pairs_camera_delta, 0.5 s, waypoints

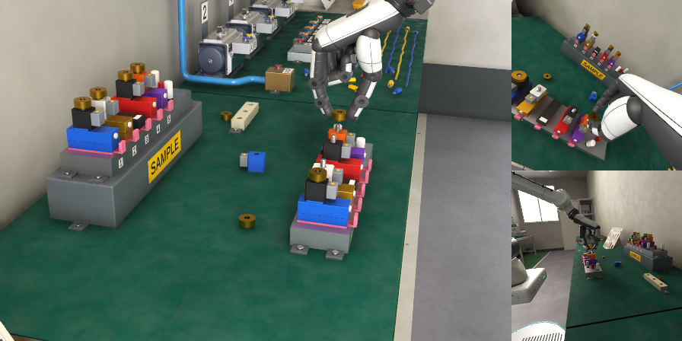R 144 -107 1150, -3 91 42, -97 -13 22, 10, tips 22 44 176, 22 86 178, 9 64 89, -15 61 79, -31 59 72. Base. Camera 517, 2 -91 -41

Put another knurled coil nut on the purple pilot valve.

position x=-1 y=+9 z=+6 rotation rx=-1.5 ry=-0.2 rz=+0.3 grip=-10 thumb thumb_x=+2 thumb_y=+12 thumb_z=-3 index index_x=+2 index_y=-10 index_z=-3 middle middle_x=+0 middle_y=+0 middle_z=+0 ring ring_x=+0 ring_y=+0 ring_z=-1 little little_x=+1 little_y=-1 little_z=+0 | base forward=+0 left=+0 turn_left=+0.0
